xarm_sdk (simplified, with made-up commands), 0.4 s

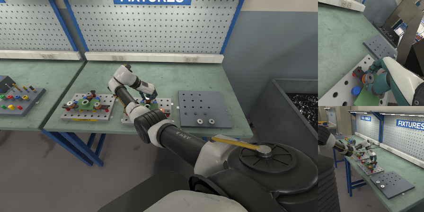R 572 -262 950, 0 0 -100, -32 -95 0, 26, tips 16 25 124, 25 66 126, 6 67 125, -10 43 56, -22 42 51. Base. Head -30 50. Camera 62 -41 1535, 55 -32 -77, -50 -87 0
arm.set_servo_cartesian([572.3, -261.5, 949.6, -180.0, -0.2, -18.7])
arm.set_gripper_position(232)
arm.move_thumb(15.8, 24.9, 124.5)
arm.move_index(24.6, 65.7, 125.7)
arm.move_middle(5.9, 66.5, 124.9)
arm.move_ring(-9.9, 42.6, 55.7)
arm.move_little(-21.9, 41.5, 51.0)
base.move(0.0, 0.0, 0.0)
head.move(-29.9, 49.9)

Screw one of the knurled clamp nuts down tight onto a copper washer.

arm.set_servo_cartesian([571.0, -260.7, 949.9, -179.8, 0.0, 20.0])
arm.set_gripper_position(360)
arm.move_thumb(15.0, 19.3, 124.5)
arm.move_index(23.5, 76.0, 124.9)
arm.move_middle(5.9, 72.8, 124.9)
arm.move_ring(-9.8, 40.9, 61.7)
arm.move_little(-21.9, 40.5, 54.0)
base.move(0.1, 0.1, 0.0)
